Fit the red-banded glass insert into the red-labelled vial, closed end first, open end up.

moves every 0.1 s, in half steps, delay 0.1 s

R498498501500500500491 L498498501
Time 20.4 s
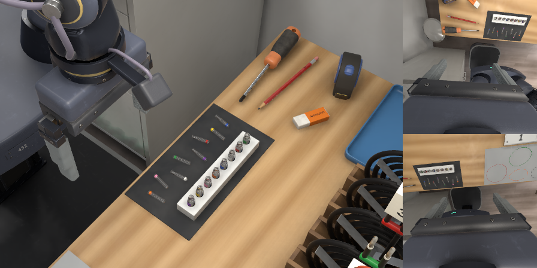C555 R473629338500600500440500420110e397563353 L512614419500600500440500420110e460565477

R504506509
R515518522500500500470
R531534541500498500500
R545548556500496500460
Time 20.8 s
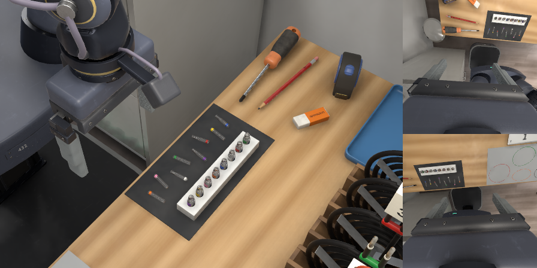C555 R477633342500600500440500420093e401564355 L512613419500600500440500420110e460565477

R551558564500494500465
R552562566500494500460
R549564565499492498467
R548566563501488497461
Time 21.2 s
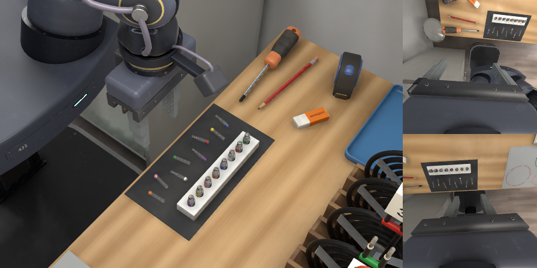C555 R487645355499600500443499418042e410566358 L512613419500600500440500420110e460565477

R547570561502486499500
R548572559500484500500
R545576556499482498500
R540580552501484497500
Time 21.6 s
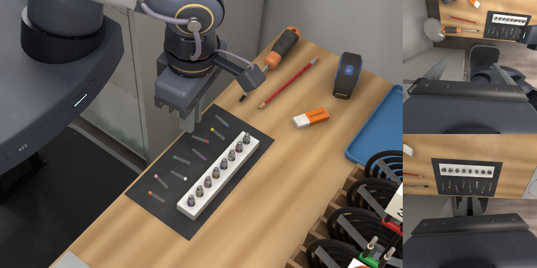C555 R499663369499600499454499411011e428574365 L512614419500600500440500420110e460565477

R533582542502486499500
R524578531502490499500
R512562516
R503540507
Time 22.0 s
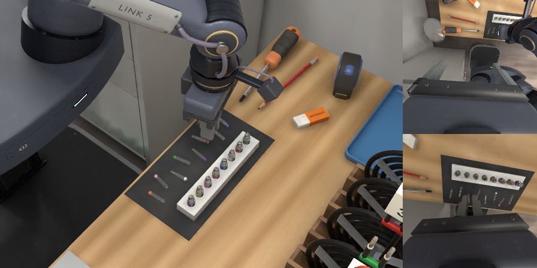C555 R505680376499600500461500408011e438581368 L512614419500600500440500420110e460565477

R499522503499500498500
hold
hold
hold
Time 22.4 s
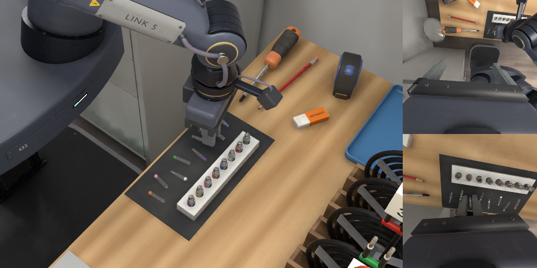C555 R505683377500600500461500408011e439582369 L512614419500600500440500420110e460565477

hold
hold
R497498499
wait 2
R497502499
R497508499
R497512499
R497514499
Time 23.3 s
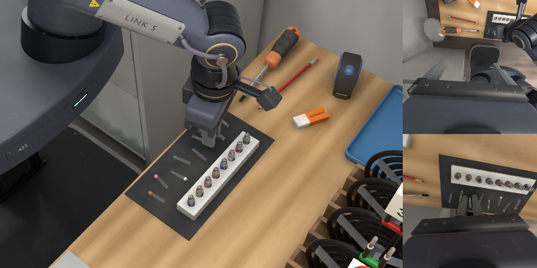C555 R505684377500600500461500408011e440583369 L512614419500600500440500420110e460565477

R497512499
R497510499
R499506498
hold
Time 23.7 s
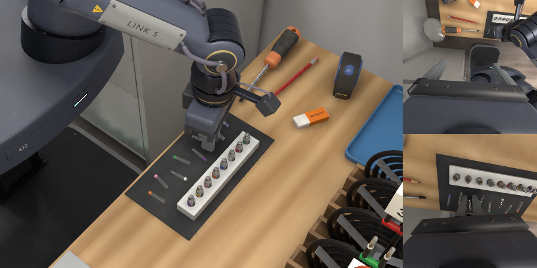C555 R505686377500600500461500408011e441584369 L512614419500600500440500420110e460565477

R497500499
R498500501500500500497
hold
hold
hold
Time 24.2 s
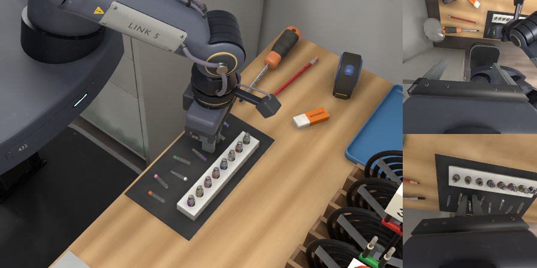C555 R506687376500600500461500408011e441584369 L512614419500600500440500420110e460565477

R497500499500500500497
hold
hold
R496500497500500500506
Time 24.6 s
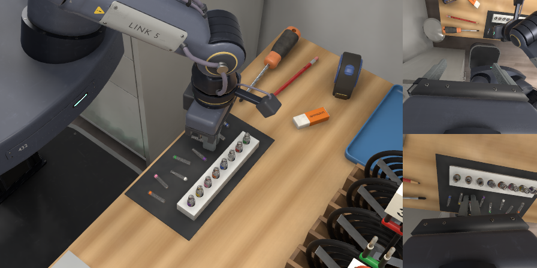C555 R506687377500600500461500408004e441584369 L512614419500600500440500420110e460565477

hold
R497500499
hold
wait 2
Re502500517
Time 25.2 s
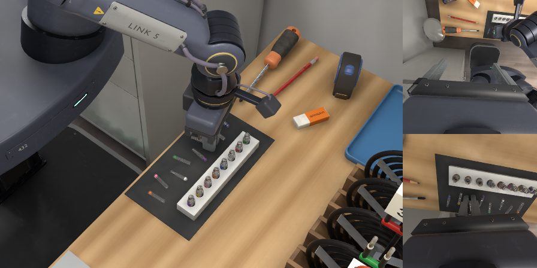C555 R505687376500600500461500408005e441584369 L512614419500600500440500420110e460565477

Re499498540
Re499500554
Re499504558
Re500506560
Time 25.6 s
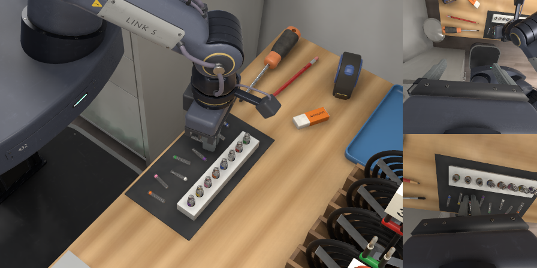C555 R505687376500600500461500408005e441584379 L512614419500600500440500420110e460565477

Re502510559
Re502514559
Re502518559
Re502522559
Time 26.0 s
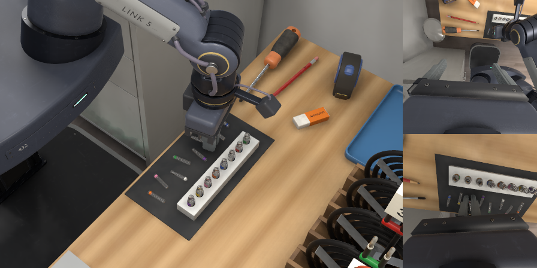C555 R505687377500600500461500408005e441586391 L512614419500600500440500420110e460565477

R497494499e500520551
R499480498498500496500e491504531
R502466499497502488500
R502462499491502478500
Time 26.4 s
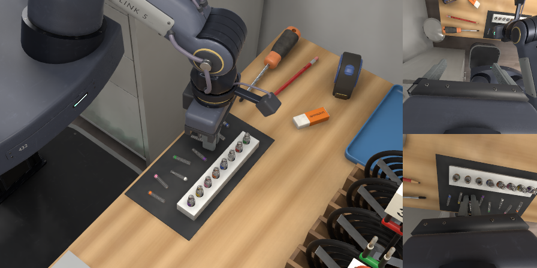C555 R506684376502600499461500408005e438587399 L512614419500600500440500420110e460565477

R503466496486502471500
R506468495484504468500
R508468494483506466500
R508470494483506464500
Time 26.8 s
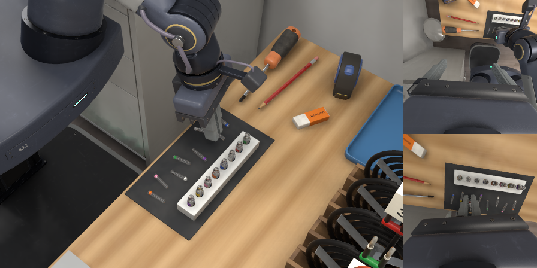C555 R507677376523597489459500409005e428581405 L512614419500600500440500420110e460565477

R508472494483504464500
R510474493483504466500
R511476495483504466500
R510480493481504465500
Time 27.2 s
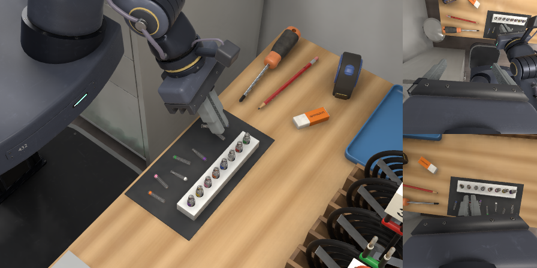C555 R509672375544587479456500410005e421580410 L512614419500600500440500420110e460565476

R510482493481502465500
R510484493482500467500
R510486493482500467500
R511488495483500466500
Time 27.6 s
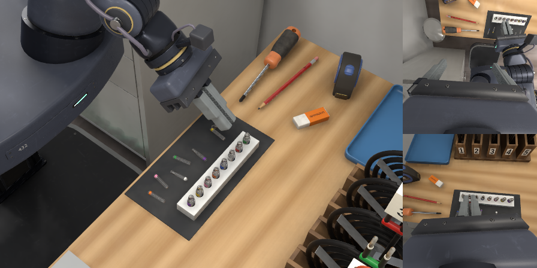C555 R512668373564569467455500411005e416582419 L512614419500600500440500420110e460565476

R511490495483500464500e505526529
R508492494481500465500e513528523
R507494492482500467500e518536527
R506496495482500467500e521550534
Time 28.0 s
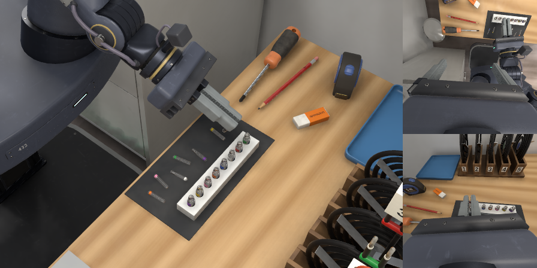C555 R515666372581542459454500411005e418590427 L512614419500600500440500420110e460565476

R508498498483500466500e524558535
R505500497483500466500e526562532
R503502496483500468500
R499502498485500474500
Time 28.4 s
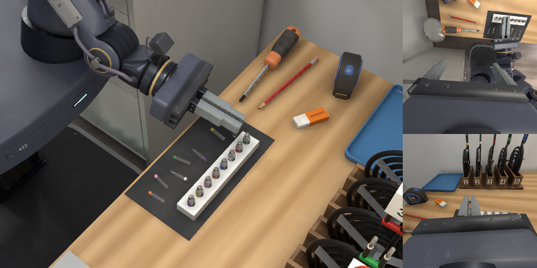C555 R517666371587519455454500411005e422600432 L512614419500600500440500420110e460565476

R498504501490500480500
R499506498494500487500
R501506497497500493500
R499504498
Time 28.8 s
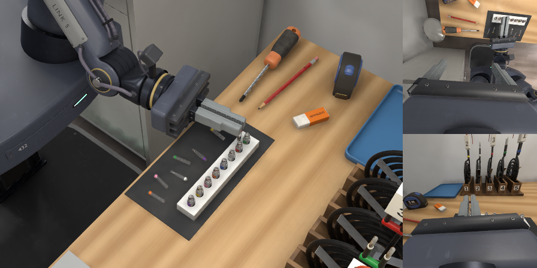C555 R517667371589502454454500411005e425612437 L512613419500600500440500420110e460565476

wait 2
R498500501
hold
R498502501
hold
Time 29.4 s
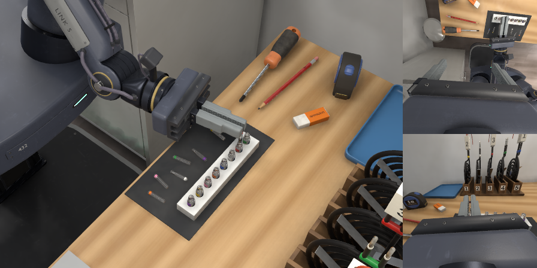C555 R517668371589501454454500411005e426613438 L512614419500600500440500420110e460565476

R498500501
hold
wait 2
R497504499
R497508499
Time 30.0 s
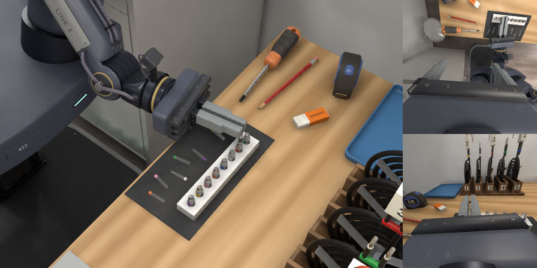C555 R517668371589501454454500411005e426613438 L512614419500600500440500420110e460565476

R497508499
hold
hold
hold
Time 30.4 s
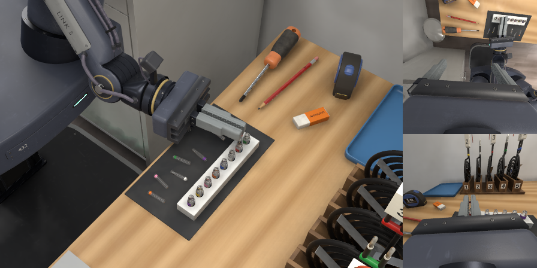C555 R517670371589501454454500411005e426615438 L512614419500600500440500420110e460565476

R497500499
R497504499
R497512499e509502496
R498516501e515500490
R497514499e514498489
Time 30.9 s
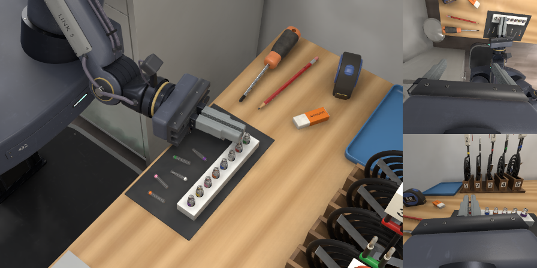C555 R517672371589501454454500411005e427615438 L512613419500600500440500420110e460565476

R497512499e514496487
R497508499e514494487
R498504501e512492488
hold
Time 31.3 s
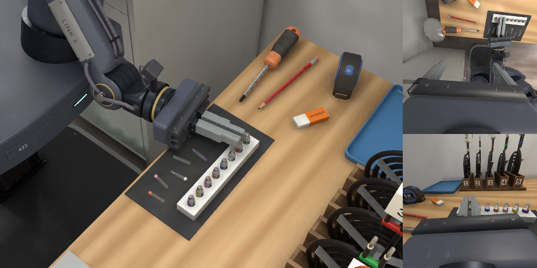C555 R517675371589501454454500411005e431614435 L512613419500600500440500420110e460565476

R497500499
hold
hold
hold
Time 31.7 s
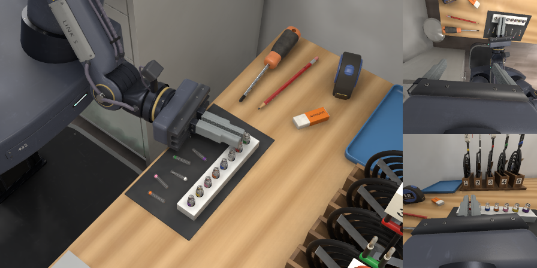C555 R517675371589501454454500411005e431614434 L512614419500600500440500420110e460565476

R497498499500500500510
R497498499500500500507
hold
hold
hold
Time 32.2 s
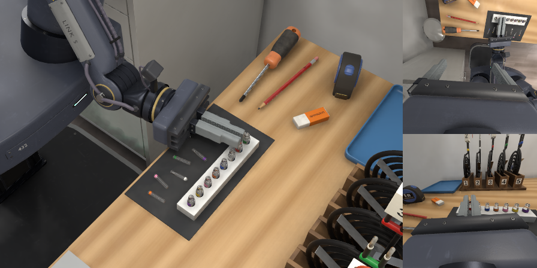C555 R517675371589501454454500411012e431614434 L512614419500600500440500420110e460565476

hold
R496492502500500500540
R493478503500500500540
R480462510500500500540
R464450517500500500540
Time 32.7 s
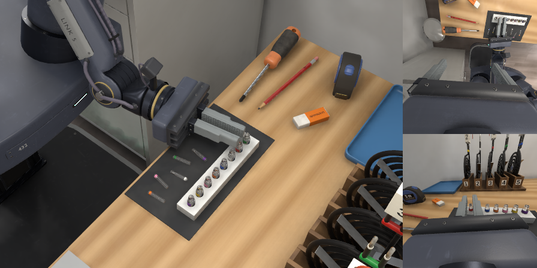C555 R517673372589501454454500411012e430612434 L512614419500600500440500420110e460565476

R453450523502500499540e456432488
R451460523502500499528e470428470
R458472518e479442470
R469482515e485464478
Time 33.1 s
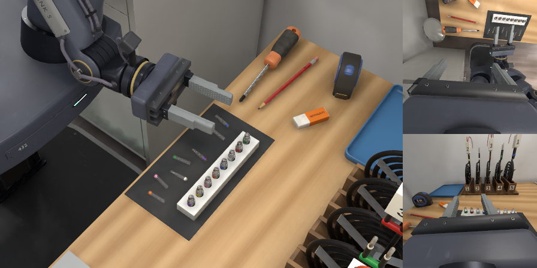C555 R508663376589501455455500411060e422599432 L512613419500600500440500420110e460565476

R482492509e494484487
Re499494494
R497498499
hold
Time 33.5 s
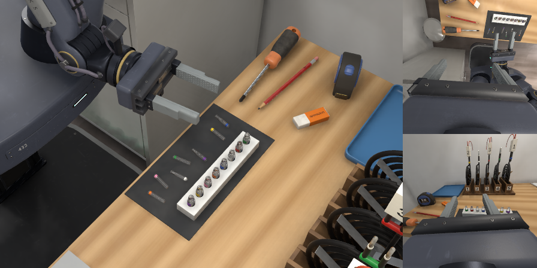C555 R504661378589501454454500411060e420593428 L512614419500600500440500420110e460565476

R497498499
hold
hold
hold
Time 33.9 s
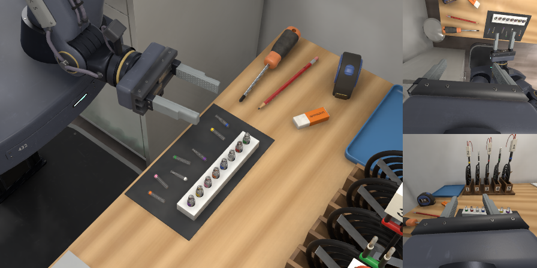C555 R504661378589501454454500411060e420593428 L512613419500600500440500420110e460565476

hold
hold
hold
hold
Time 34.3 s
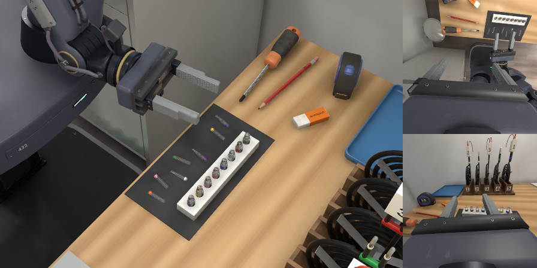C555 R504661378589501454454500411060e420593428 L512614419500600500440500420110e460565476

done
